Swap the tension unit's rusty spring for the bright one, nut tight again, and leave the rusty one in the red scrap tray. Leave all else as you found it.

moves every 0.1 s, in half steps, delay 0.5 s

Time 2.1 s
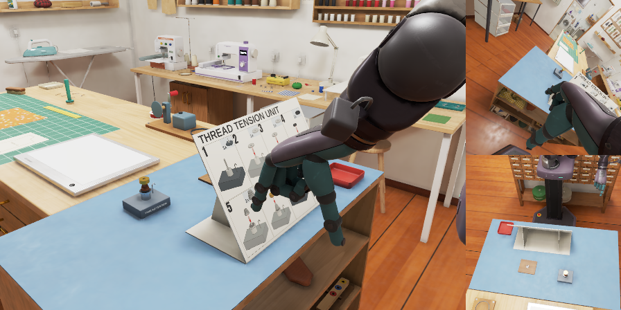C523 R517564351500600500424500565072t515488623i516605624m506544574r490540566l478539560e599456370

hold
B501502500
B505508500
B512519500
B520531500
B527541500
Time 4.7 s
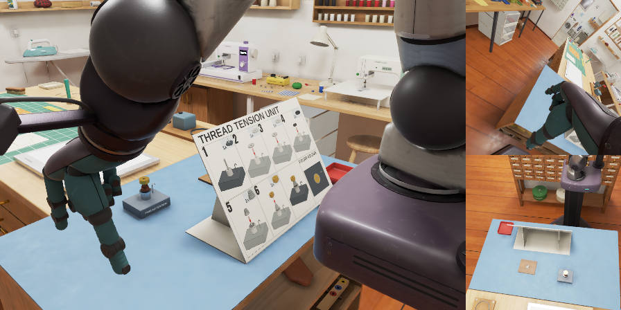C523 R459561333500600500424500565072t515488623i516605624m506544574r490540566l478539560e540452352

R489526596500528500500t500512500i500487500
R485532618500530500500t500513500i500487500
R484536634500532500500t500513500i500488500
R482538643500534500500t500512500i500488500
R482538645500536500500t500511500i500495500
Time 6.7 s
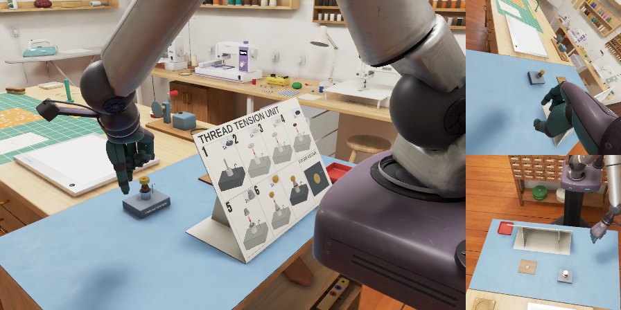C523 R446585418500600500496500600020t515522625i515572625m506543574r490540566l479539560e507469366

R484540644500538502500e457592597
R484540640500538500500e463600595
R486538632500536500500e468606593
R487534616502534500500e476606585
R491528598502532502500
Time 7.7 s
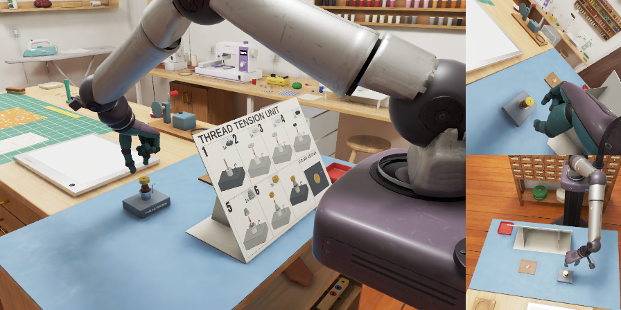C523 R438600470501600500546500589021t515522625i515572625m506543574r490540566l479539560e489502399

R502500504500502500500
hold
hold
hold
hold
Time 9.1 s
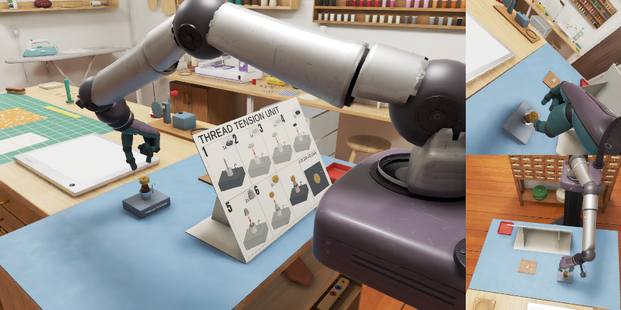C523 R437602478500600500557500582021t515522625i515572625m506543574r490540566l479539560e488512405

R512540486
R510550490
R506552496
R504544500
R502530500
R504518500
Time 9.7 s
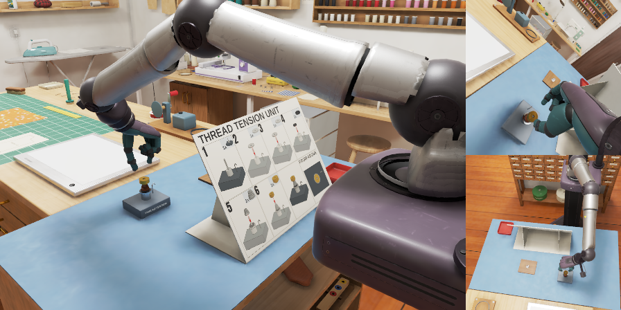C523 R438604477500600500557500582021t515522625i515572625m506543574r490540566l479539560e488512404

hold
hold
hold
hold
R500500500t501506500i500495500
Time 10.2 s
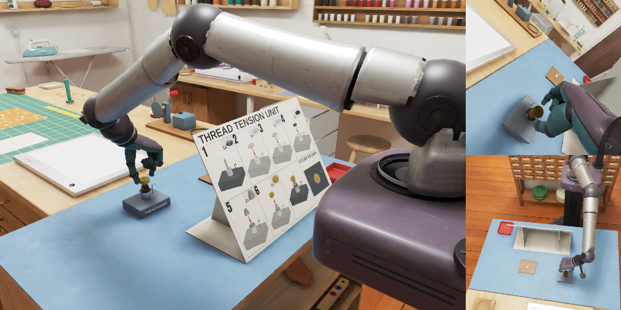C523 R439612476500600500557500582021t515522625i515572625m506543574r490540566l479539560e487517405

R500502500
Rt501506500i500495500
Rt500505500i500495500
Rt500505500i500497500
Rt500503499i500496499
Rt501509497i501490497m500500498r500500498l500500498
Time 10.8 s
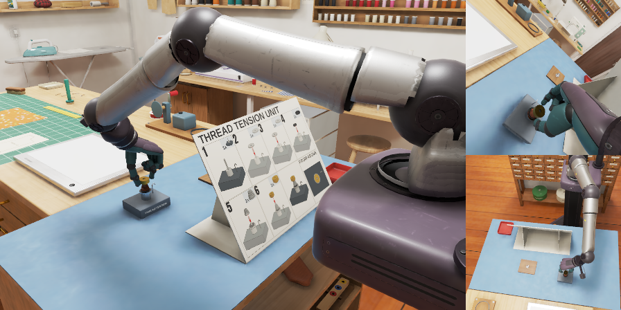C523 R439614476500600500557500582015t515526625i515569626m506543574r490540566l479539560e487518405

Rt501515495i502484495m500500497r500500497l501500497
R502498500t501517495i502483495m500500497
Ri503483495m500500497r500500497l501501497
Rm500500497r500500497
Rt502516495m500500497l500500498
Rm500500497r500500497l500500498
hold
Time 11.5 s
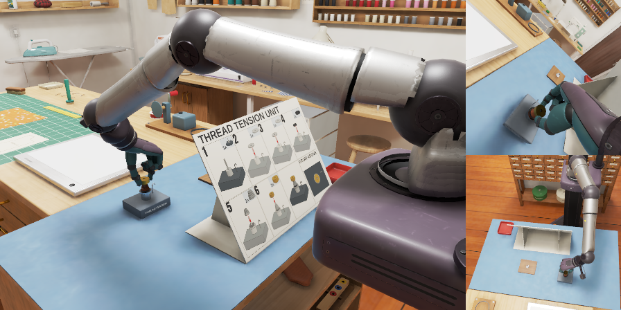C523 R439614476500600500557500582010t515529624i515566625m506543572r490540564l479539558e487518405

R502498500500496500500i501483495m500500497r500501497l500501498
R502498500500482500500
R502498500500464500500t503516495m500500497r500501498l500501498
R504498500500440500500t503511497i502488497m500501497r500501498l500501498
R504498500500420502500t502508498i502491498
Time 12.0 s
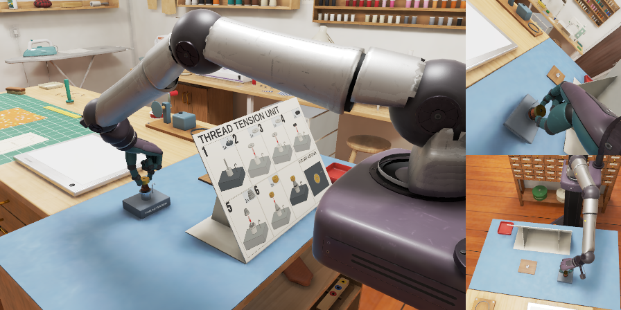C523 R439614476500600500557500582010t515530624i516566625m506544568r490540560l479540554e487518405

R502498500500396502500t500508498r500501499l500501499
R504498500500378500500m500501499r500501499
R504498500500364500500
R504498498498362500500t499510497i501491497r499501499
R504500496498372502500t499512497i501489497
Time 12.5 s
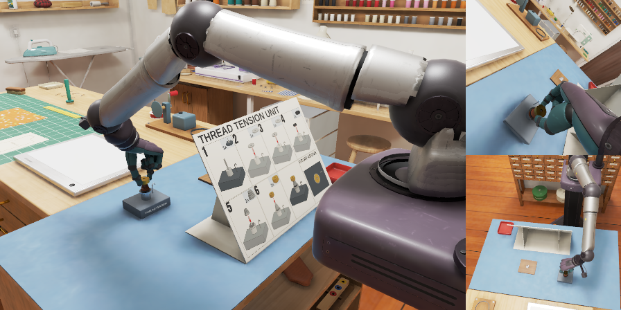C523 R438614476500600500539500592010t517530624i515566625m506544564r490541557l478541552e488511403

R504500496498384502500t499513496i502487496
R504500496500396504500t499515495i503484495r500501500
R504498498500404504500i503482495e671548674
R502498498500408504500t500513496
R502496500500412502500
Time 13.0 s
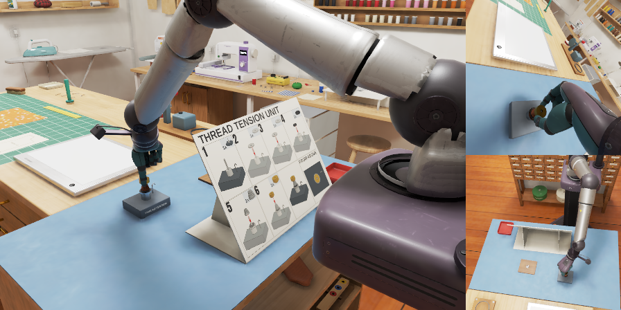C523 R438614476501600499460501592011t517530624i515566625m506545562r490542556l478542551e498498412

R502494502498408502500
R502494504498402504500
R504494504496394504500
R504494502496382504500t504516496
R504496502496374502500t502513497i502488497
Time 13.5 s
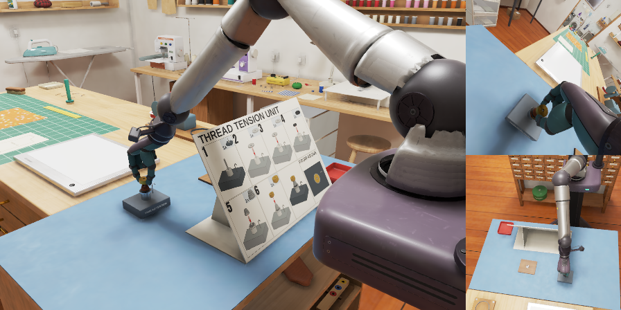C523 R439615476502600500411501546009t514532623i515567625m506545562r490543556l478542551e528506443

R504496498496394504500t499504499i500496499
R504496496496426504500t497499500i500501500
R504498496496460502500t497497500i500503500
Rt498496500i500505500
Rt499494500i500507500m500499505r500498503l501498503
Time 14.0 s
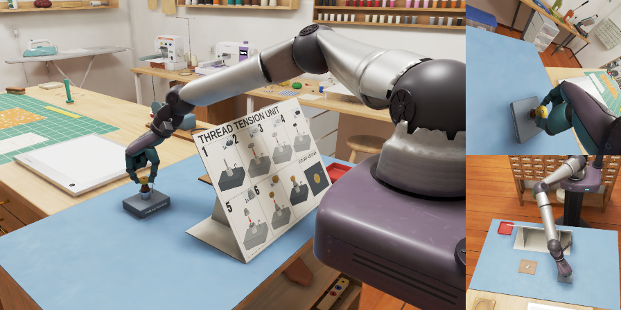C523 R438614476502600501402502480011t516529624i515565625m506545562r490543556l478542551e540536453

Rt500495500i500505500m500498507l500499503
R504498498500498500500i500502500m500499508r500498507l500499504
Rt501499500m500500507r500500504l500499502
Rm500500505r500500503l501498504
R502498498m500500502r500500502
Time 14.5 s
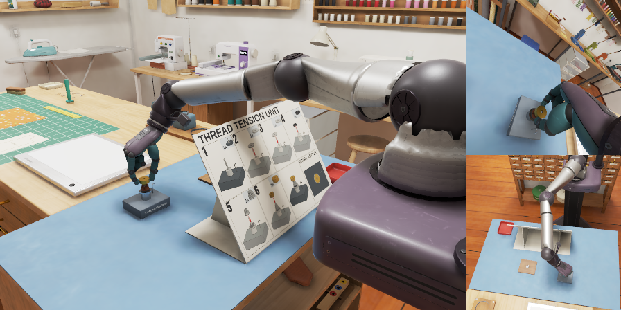C523 R438614476500600500418500443017t514525624i515569625m506545562r490543556l478542551e532542449

Rm500500502r500500502l501499503
Rr500500502
Rr500500502l500500502
R500498496
Rr500499501
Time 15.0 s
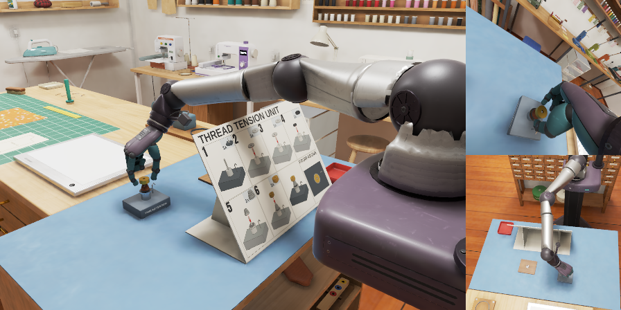C523 R439614476500600500419500442022t515521624i515572625m506543573r490541562l478539556e532542449

hold
hold
hold
R502498498500508500500
R502498498500522500500
R502498500500556500500
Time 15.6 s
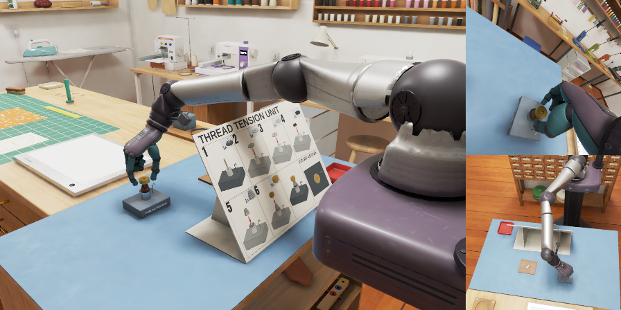C523 R438614476500600500419500442022t515521624i515572625m506543574r490540566l478539560e532542449

R502498500500590500500
R504498498500610500500e567410520
R504498496500612502500
R504500494500608502500
R502500496500598502500
R502500496500592502500
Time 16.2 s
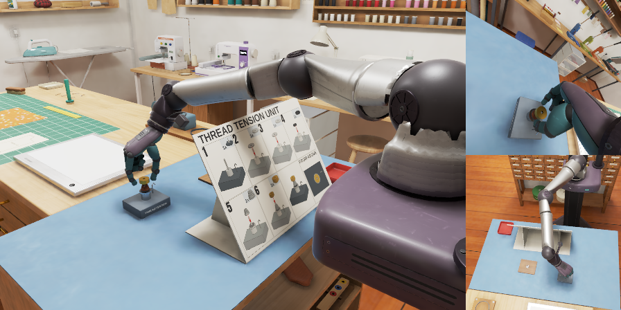C523 R438614476501600500408501461022t515521624i515572625m506544574r490540566l478539560e538538452

R504498500500588502500
R504494502502586502500
R502490504502586502500
R500486506504588502500
R498484508504594502500
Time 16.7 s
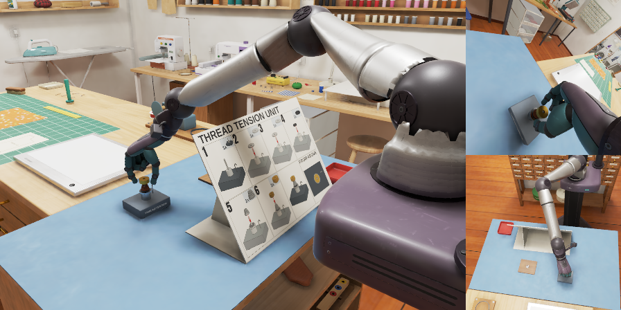C523 R438615475502600499404502529022t515521624i515572625m506544574r490540566l478539560e535513448

R498486506504610502500e370518341
R498488504504626500500
R498492500504638500500
R498496498504644498500t500505500i500495500
R498498494502646498500
